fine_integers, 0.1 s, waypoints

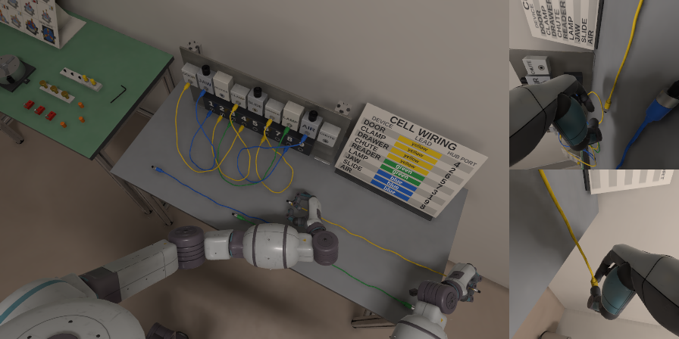R 755 -829 41, 4 -79 -62, 100 -1 7, 1, tips 24 43 133, 27 73 135, 8 56 79. L 735 -155 51, 4 80 -60, -100 0 -7, 7, tips 24 -39 134, 26 -77 136, 8 -54 93. Base. Camera 300 -236 1279, 37 20 -91, 46 -89 0
75525,-82895,4124,16946,16300,-7519,107,2372,4282,13253,2690,7255,13520,839,5603,7861,73495,-15461,5150,-16753,16149,7636,661,2422,-3884,13363,2618,-7741,13565,817,-5428,9301,0,0,0

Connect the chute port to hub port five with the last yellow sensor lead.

75499,-83121,4100,16948,16305,-7518,21,2422,4883,13047,2796,6695,13293,840,5515,7853,73859,-15688,4688,-16764,16317,7534,652,2335,-3949,13282,2580,-7717,13550,814,-5440,9323,23,-12,-1
